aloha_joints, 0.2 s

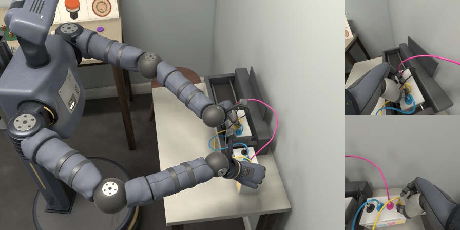R joints 83 34 -87 63 77 -40 57, 761 -166 131, 12 52 -85, 98 -22 0, 13, tips 15 28 124, 15 66 126, 6 45 72, -10 41 64, -21 39 59. L joints 85 -13 -90 32 42 -103 154, 710 50 133, 52 11 -85, 21 -98 0, 8, tips 15 -30 124, 15 -63 125, 6 -44 73, -10 -41 65, -22 -40 58. Torso joints 598. Base. Camera 595 -853 1190, -9 65 -76, 99 10 -3
[1.487, -0.232, -1.576, 0.554, 0.741, -1.806, 2.691, 0.09, 0.015, -0.030, 0.124, 0.015, -0.063, 0.125, 0.006, -0.044, 0.073, -0.010, -0.041, 0.065, -0.022, -0.040, 0.058, 1.453, 0.590, -1.514, 1.107, 1.344, -0.697, 1.003, 0.13, 0.015, 0.028, 0.124, 0.015, 0.066, 0.126, 0.006, 0.045, 0.072, -0.010, 0.041, 0.064, -0.021, 0.039, 0.059, 0.598, 0.000, 0.000, 0.000]

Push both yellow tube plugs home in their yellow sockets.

[1.492, -0.212, -1.570, 0.601, 0.744, -1.831, 2.705, 0.09, 0.015, -0.031, 0.124, 0.015, -0.063, 0.125, 0.006, -0.044, 0.074, -0.010, -0.041, 0.065, -0.021, -0.040, 0.058, 1.459, 0.597, -1.510, 1.113, 1.350, -0.706, 0.996, 0.13, 0.015, 0.028, 0.124, 0.015, 0.066, 0.125, 0.006, 0.045, 0.073, -0.010, 0.041, 0.065, -0.021, 0.039, 0.059, 0.598, 0.000, 0.000, 0.000]
